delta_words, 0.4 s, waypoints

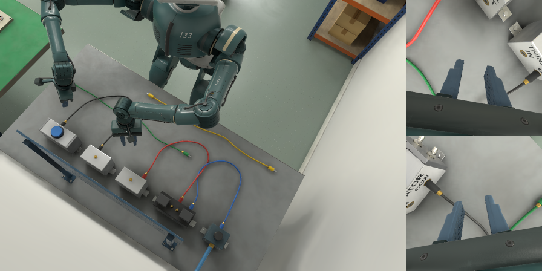R -464 1290 609, -25 96 -12, -40 1 92, 32. L -180 1290 433, 1 96 -29, -100 -2 -9, 32. Base. Camera 1392, 9 94 34, 100 -9 0

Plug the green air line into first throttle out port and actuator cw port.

R down 3 away 51 cw 23 tipleft 4 open 1 L right 83 down 3 tipnear 4 ccw 24 tipright 1 open 1 B500500500
